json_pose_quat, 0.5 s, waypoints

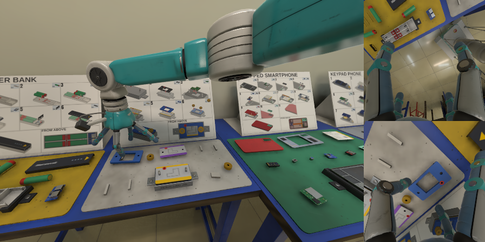R 526 -29 66, -1 0 -100, 91 -40 -1, 65, tips 0 -39 123, 96 0 108, 0 39 123, -96 0 108. L 405 274 269, 0 0 -100, 0 -100 0, 126, tips 0 73 123, 73 0 123, 0 -73 123, -73 0 123. Base. Camera 158 -42 313, 79 -41 -45, -46 -89 0
{"right": {"position": [0.526, -0.029, 0.066], "rotation": [0.001, -0.838, -0.546, 0.005], "gripper": 0.065, "thumb": [0.000, -0.039, 0.123], "index": [0.096, 0.000, 0.108], "middle": [0.000, 0.039, 0.123], "ring": [-0.096, 0.000, 0.108]}, "left": {"position": [0.405, 0.274, 0.269], "rotation": [0.000, -1.000, 0.000, 0.001], "gripper": 0.126, "thumb": [0.000, 0.073, 0.123], "index": [0.073, 0.000, 0.123], "middle": [0.000, -0.073, 0.123], "ring": [-0.073, 0.000, 0.123]}, "base": [0.000, 0.000, 0.000]}

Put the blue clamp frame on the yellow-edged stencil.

{"right": {"position": [0.534, -0.025, 0.058], "rotation": [-0.003, -0.842, -0.540, 0.002], "index": [0.096, 0.000, 0.109], "ring": [-0.096, 0.000, 0.109]}, "left": {"position": [0.405, 0.273, 0.270]}}
